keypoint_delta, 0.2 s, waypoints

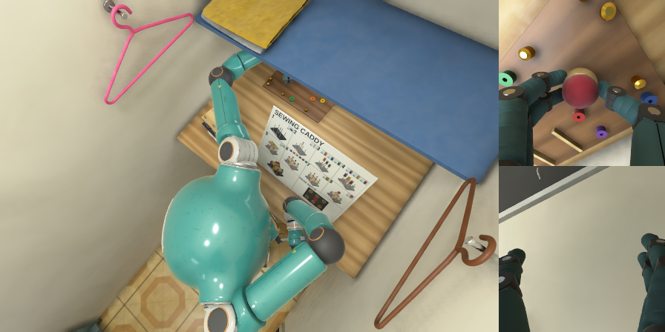R 53 964 -97, 6 1 -100, 36 93 3, 126, tips 0 -75 146, 12 74 147, -12 74 147. L 45 1022 750, 1 100 0, -8 0 100, 31, tips 0 24 145, 12 -24 147, -12 -23 146. Base. Camera 1073, -12 95 29, 99 13 0

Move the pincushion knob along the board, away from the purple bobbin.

L500504500501500485499500515t500482494i500516495m500514496 B500500500
